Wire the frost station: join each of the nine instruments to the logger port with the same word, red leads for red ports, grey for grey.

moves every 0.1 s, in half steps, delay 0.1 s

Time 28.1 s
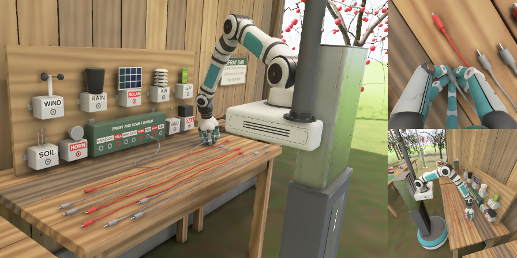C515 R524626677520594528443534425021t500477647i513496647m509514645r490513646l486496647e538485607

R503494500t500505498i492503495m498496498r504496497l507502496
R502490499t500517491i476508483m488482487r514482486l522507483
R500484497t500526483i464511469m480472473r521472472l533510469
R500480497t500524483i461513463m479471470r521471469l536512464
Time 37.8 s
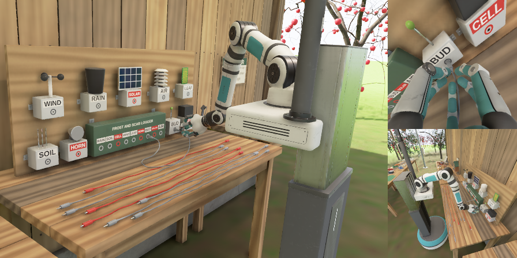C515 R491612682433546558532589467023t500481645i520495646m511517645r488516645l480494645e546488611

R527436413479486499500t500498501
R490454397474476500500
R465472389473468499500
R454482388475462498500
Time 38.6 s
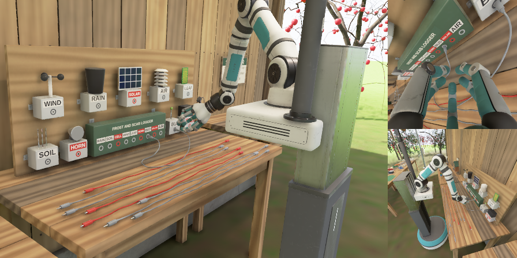C515 R485597639424563513552573455029t500477646i522493647m513519646r487518646l478493646e548463596

R438496390489452481500
R438498390493452479500
R436500392498450478500
R436500395502450477500
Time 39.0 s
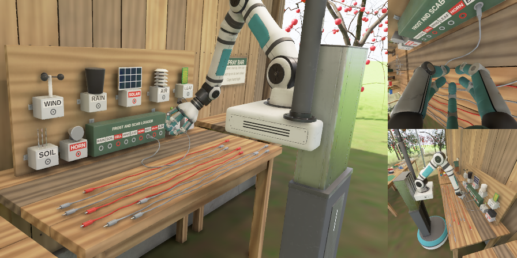C515 R472597614434573482575560471029t500477646i522493647m513519646r487518646l478493646e539460587

R436500392508450478500
R436502392512450477500
R436504392516450479500
R436506392522452482500
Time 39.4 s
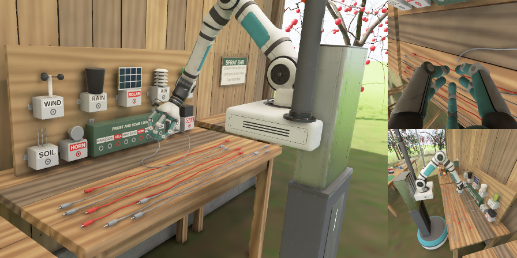C515 R458598591458584466589546505029t500477646i522493647m513519646r487518646l478493646e526460576

R436508392524454485500
R436510392527454488500
R438514393528456490500
R440518394527460495500
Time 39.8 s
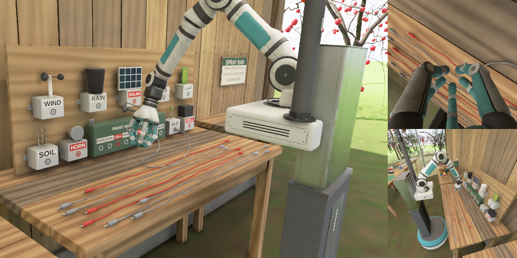C515 R444601567481594472585530544029t500477646i522493647m513519646r487518646l478493646e514462560

R440522396523464499500
R442528402520470502500
R450532417513476503500
R458532431505482503500
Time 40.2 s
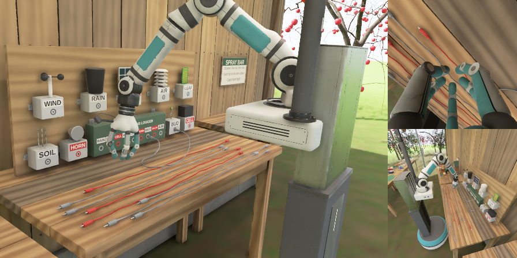C515 R430607544490598486570517570029t500477646i522493647m513519646r487518646l478493646e504468544

R469528450501488504500
R480524467500494503500
R489514483498498501500
R496506493
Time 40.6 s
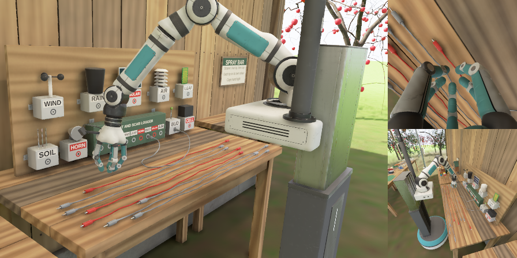C515 R422613533490599488562516577029t500477646i522493647m513519646r487518646l478493646e498476538

hold
hold
hold
hold
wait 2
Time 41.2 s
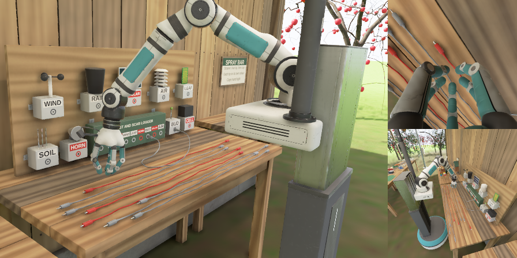C515 R422614532490599487562517577029t500477646i522493647m513519646r487518646l478493646e497477537

hold
hold
R503496503
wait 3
R489512481500498500500
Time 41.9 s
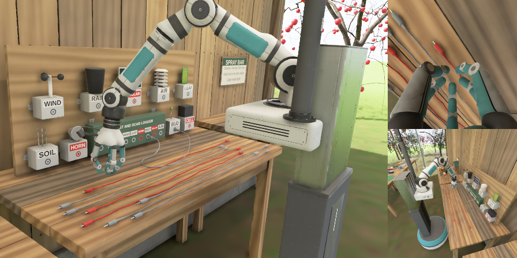C515 R421614532490599487562517577029t500477646i522493647m513519646r487518646l478493646e497477538

R474524462500496500500
R466528456500494500500
R468526459
R480526470501498502500
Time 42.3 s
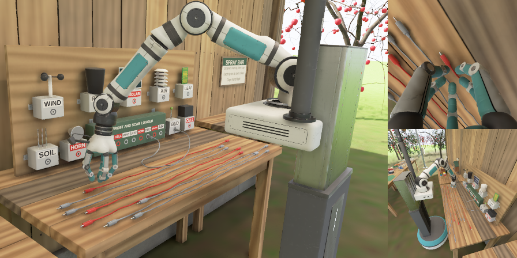C515 R415620524491599487559516579029t500477646i522493647m513519646r487518646l478493646e494484534

R490524482
R496520493
R499514498
R502510499
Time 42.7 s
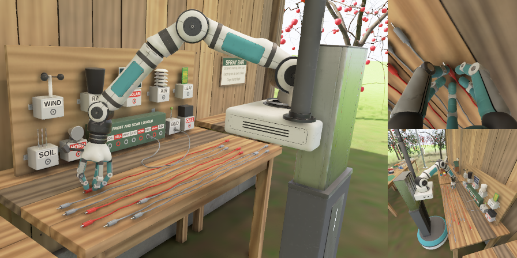C515 R413625521490599487559516579029t500478646i522493647m513519646r487518646l478493646e491490532

R504510499
R503510497t500498501
R502510496t500497502
R501510494499500498500
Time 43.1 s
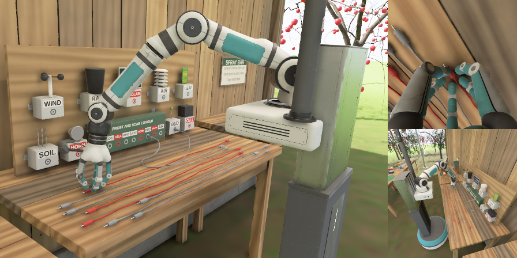C515 R412625520489599487559517579027t500480644i522493647m513519646r487518646l478493646e491491532

R499510493497500500500t500496503i498500500m500499500r501499500l501500500
R501512492495500504500t500499503i495501500m498496500r503496500l504501500
R500512490492500506500t500499503i495501500
R501512492491500505500i495502500m497496500r503496500l504501500
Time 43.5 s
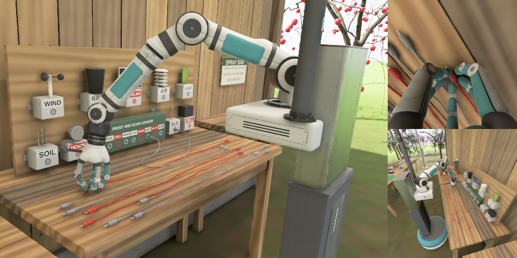C515 R411626519487598483558521578022t500483645i519494647m512517646r488516647l480494646e490492532

R499508493491500505500t500501502i494502500m500501500r499500500l504501500
R498506491492500506500t500502501m500501500r499500500l504501500
R499504493494500505500t500503501i494502499l505502500
R502502496495500504500t500504500i494502499l505502500
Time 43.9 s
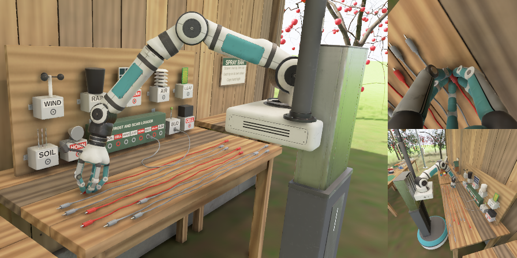C515 R409626517482596477557529577021t500485646i514496647m512516646r488516646l485495647e490491533

R503498497t500504500i494502500l505502500
R504494499t500505500i495501500l505502500
R504492499t500505500i500499500l505502500
R504488499t500506500i500499499l507502501
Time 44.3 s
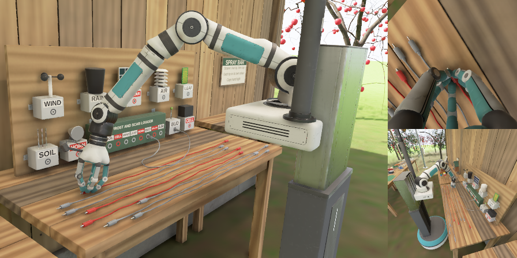C515 R409625517481595476557530576020t500488647i510498648m512517647r487516647l489497647e491491533

R503484500t500507499l508501501
R503480500t500507496i490502495m495493496r506494496l513503496
R503476500t500519487i473507482m485479485r516480485l527507478
R504468502t500505499i496499500m499498501r502498501l505499499
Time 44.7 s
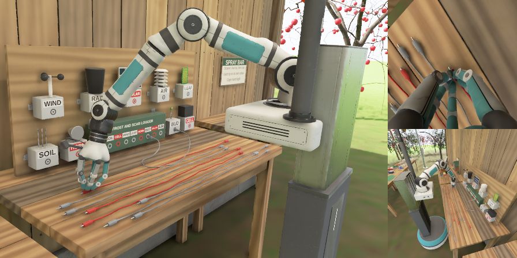C515 R409622516481595476557530576012t500492647i509500646m510514645r490514645l493501649e492489533

R505464503i496498503m501500503r499499502
R504474502m501499502r499498502
Rm498496500r502495500
Rm497495500
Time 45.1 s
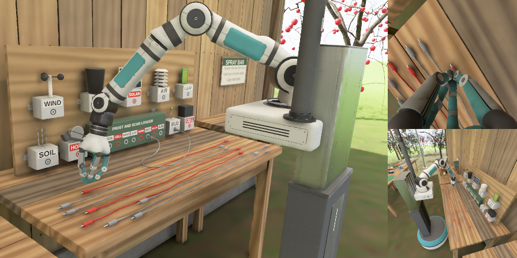C515 R410616517481595476557530576011t500490650i508500650m509513647r492513647l493500651e494484533

Rm497495500r503494500
R504496505t500502497i497499498m496494499r503494499l503499498
R513482515502498499500t500499497i503497496m499497498r501497498l494496498
R523470528506498498500t500495497i507497496m501500498r498500498l492497497
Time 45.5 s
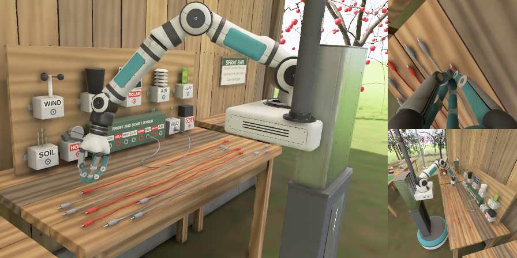C515 R410616517482595476557530576009t500489650i508498650m507511649r493511649l493499651e494484533

R534472544512498495500t500493497i510497497m504504498r496504498l489497496
R540484555514498491500t500491498i511497499m505507499r495507499l488497497
R538494552511500488500t500492500i509497500m505507500r495507500l490497499
R533500543508502491500l494497500
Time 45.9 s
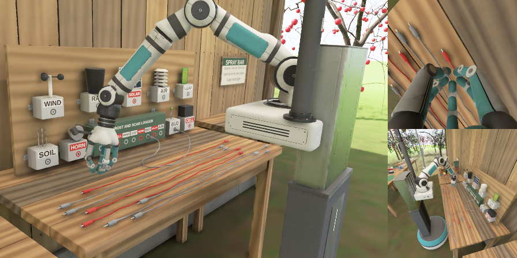C515 R417612527487598483557521579022t500480646i518495646m511515646r489515646l483495646e497478536

R523508528505502493500
R510512512m501501500
R505512503
R504506502
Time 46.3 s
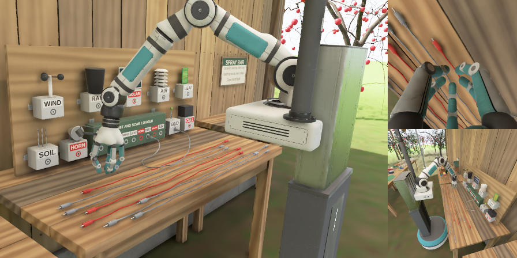C515 R421614532491599486559517579029t500477647i521493646m513518647r487519647l478493647e497477538

hold
hold
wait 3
R485510476501502502500
R469522453
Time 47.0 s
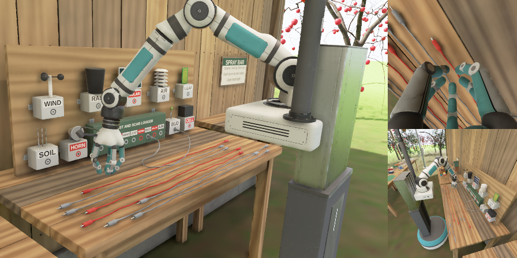C515 R421615533491599486559517579030t500477647i522493646m513518646r487519647l478493647e497478538

R463528443500502500500
R465526446498502501500
R477524462
R488522479
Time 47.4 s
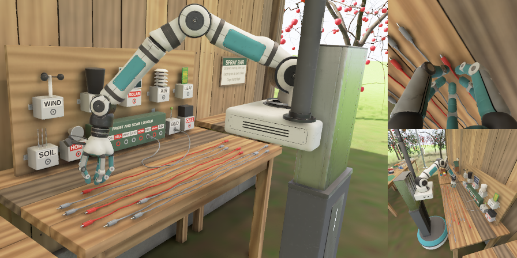C515 R413621522490599487560516578030t500477647i522493646m513518646r487519647l478493647e492487532

R496518493
R500516497
R500510500
R502506499
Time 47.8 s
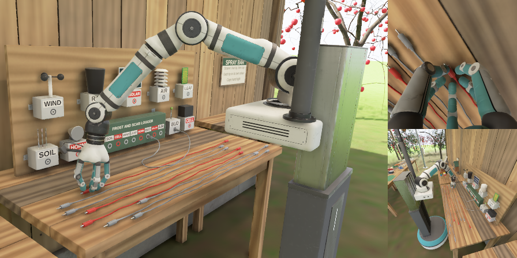C515 R411625519490599486560517578029t500477647i522493646m513518646r487519647l478493647e490492531

R503506497t500499500
R502506496
R499506493500500500500
R498506491498500501500t500498502i499500500m499499500r501498500l501501500
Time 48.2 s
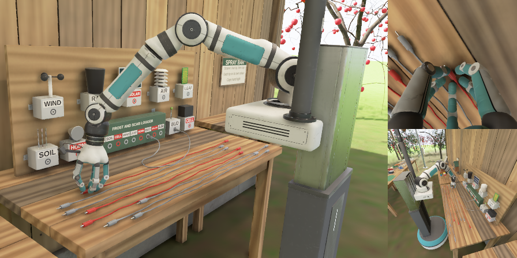C515 R410626518489598486560518578028t500480645i522493646m513518646r487519647l478493647e490492531

R498506491495500504500t500501502i496501500m497496500r503495500l505502500
R498506491492500506500
R499506493489500506500t500497501i496501500m497496500r503496500l505501500
R499504493489500506500i495501500m501501500r500501500l505501500
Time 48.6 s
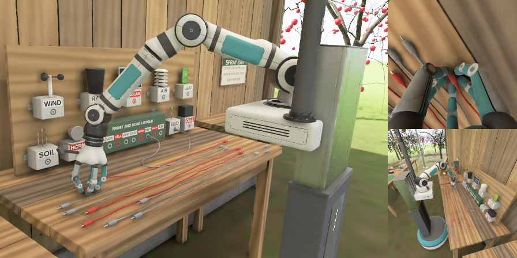C515 R409626516486598483559522577021t500480647i519494647m511515646r490514646l481494647e490493531

R499504493492500506500l505501500
R499500493492500506500i495502500l505502500
R502496496494500505500i495502500l505502500
R502494499i495502500l505502500
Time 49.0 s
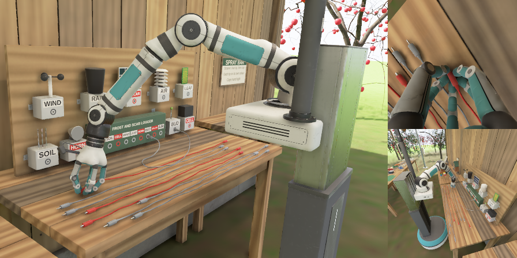C515 R408626515482596477558529576022t500477647i515495647m510515645r491514645l487495647e490493532

R503490500498500501500t500506497i492502495m497496498r503495497l508502495
R503486500t500518491i477507483m487482487r513482487l524507482
R503484500t500526483i465511468m480472474r520472473l535511467
R501484502t500525483i462510464m480473472r520472471l538510463
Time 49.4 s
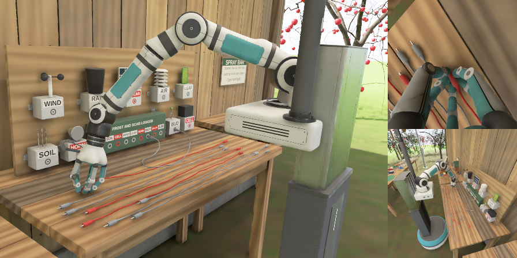C515 R408625514481595476558531575015t500482644i512498646m509512644r492511644l489498646e491491532

R501482502t500520485i462509464m484477477r516476475
R503476500t500520486i462508465r516476476l536509466
R506468501i463508467m484478478r516477477
R505464503
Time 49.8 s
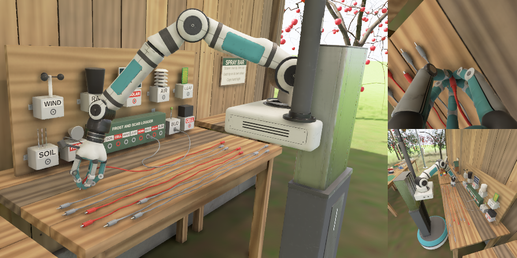C515 R407621514481595476558531575006t500486642i512499645m506509641r495508642l490498645e492489532

R504474505i463507466
hold
hold
hold
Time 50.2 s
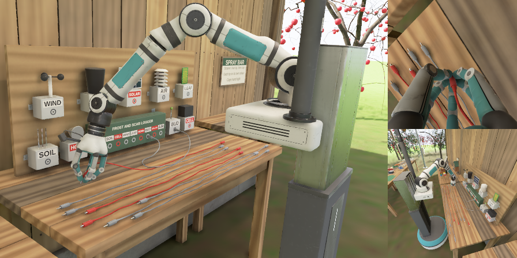C515 R408616515481595475558531575006t500486642i512499645m506509641r495508642l490498645e493485532

R508470516500506503500
R517442536502514506500i462506465m484478479l537508465
R530434561506528511500
R542446582508542516500
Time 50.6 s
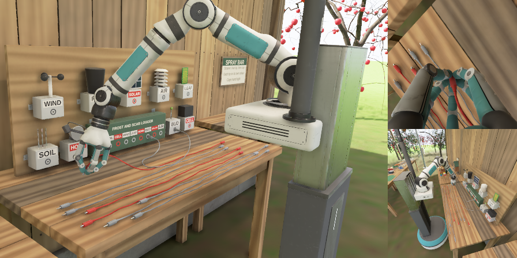C515 R410609520476595478562532571006t500486642i512499645m506508641r495508642l490498645e496479534

R549460594509550521500
R555474597511554522500i462506465m485479480r516477478
R557486601510556525500
R560496604509554526500
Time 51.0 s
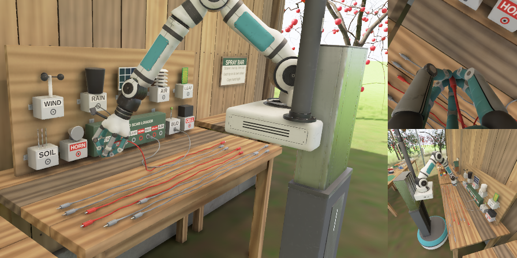C515 R420601541457590498580539546006t500486643i512499645m506508641r495508642l491498645e507464538

R562504607509554529500
R563512611507554530500
R553516612507552533500t500521485i463510466m483476476r517476474l536511466
R542520613508550535500
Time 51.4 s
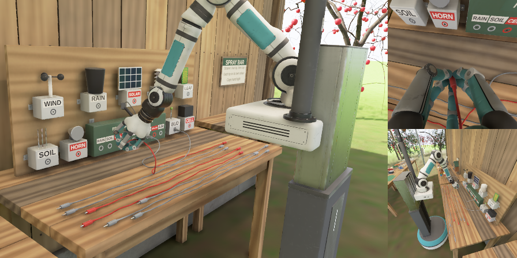C515 R432602565442578523581556515006t500486643i512499645m506508641r495508642l491498645e511460543

R526526613508548538500
R512532612509544542500
R492538606509538545500
R477542597507532543500
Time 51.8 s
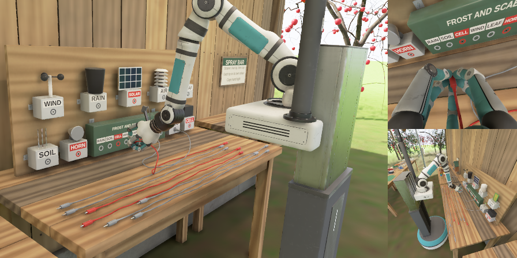C515 R436607590434558548563577494006t500486643i512499645m506508641r495508642l491498645e504470552

R464542582507522536500
R460538564506514526500
R463528543504508515500
R472520529504504507500
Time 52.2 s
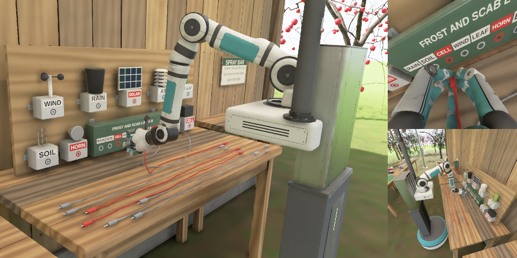C515 R428615607431540560542590489006t500486643i512499645m506508641r495508642l491498645e495489561

R483510514
R494504505
hold
R503500500
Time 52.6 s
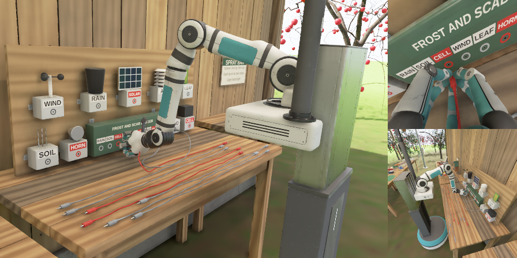C515 R425617610431538561541591490006t500486643i512499645m506508641r495508642l491498645e494495562

hold
hold
hold
R500498503500500503500
R497500505501498504500
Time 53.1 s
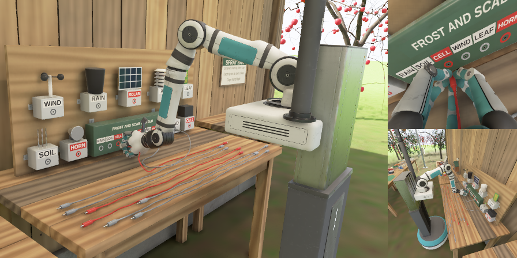C515 R425617610431538561541591490006t500486643i512499645m506508641r495508642l491498645e494495562

R495500507
R494498508501496502500
R492498506503496503500
R495500507501496504500
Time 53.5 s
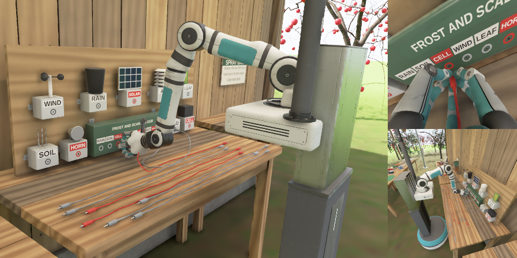C515 R423617611429536560539592491006t500486643i512499645m506508641r495508642l491498645e494497564

R494500505501496504500
R492498506
R494498508
R494496508
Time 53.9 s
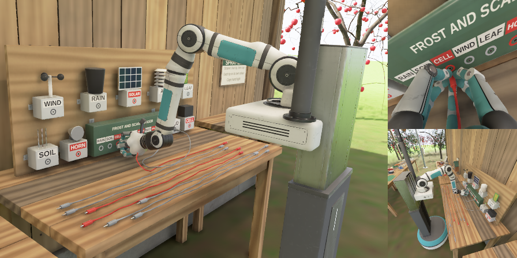C515 R421618612426534559537593493006t500486643i512499645m506508641r495508642l491498645e494499565

R494496508
R494496508
R492500506
R491500508
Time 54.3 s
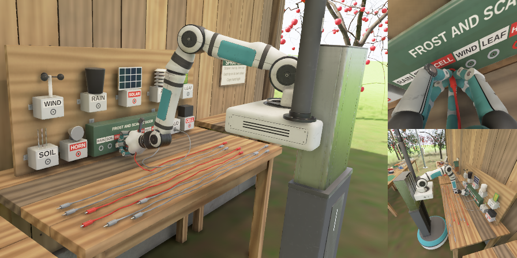C515 R419617614426533559537593493006t500486643i512499645m506508641r495508642l491498645e494499566

R489500509
R486498511
R485498513
R482500515
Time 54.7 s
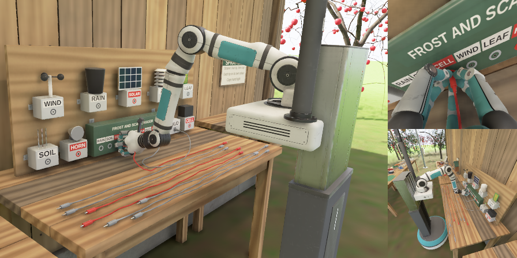C515 R418618614427534559537593493006t500487642i512500645m506509641r495508642l491498645e494500566

R478500518
R500500503
hold
hold
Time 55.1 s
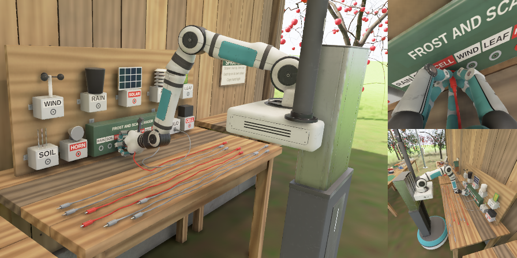C515 R418617614426533559537593494006t500487642i512500645m506509641r495508642l491498645e494500566

hold
hold
hold
R503498500500500500500
hold
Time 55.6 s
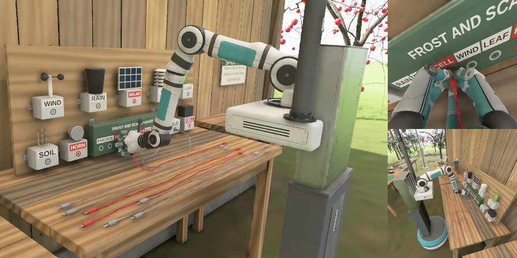C515 R418618614426533559537593494006t500487642i512500645m506509642r495508642l491498645e494500566

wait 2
Rt500518488i467508473m485479480r515478479l532509472
Rt500508496i485504491m493490493r507490493l515504491
Rt500499500i499500500m500499500r500499500l501500500
Ri501500500m501500500r501500500l499500500
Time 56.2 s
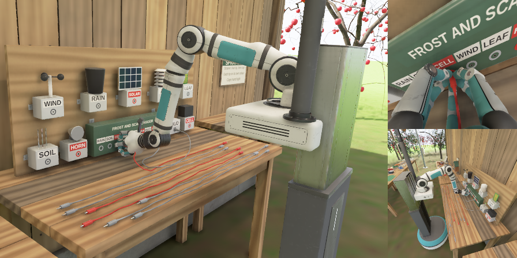C515 R419618614426533559537593494007t500486642i512499645m506509642r495508642l490498645e494500566

Ri501500499m501500499r501500499l499500499
Rt500500499m500500499r501500499
Rt500498500i501500499m501501499r500501499l499500499
Rt500495500i503499499m502502499r499502499l497499499
Ri502499500m502502500
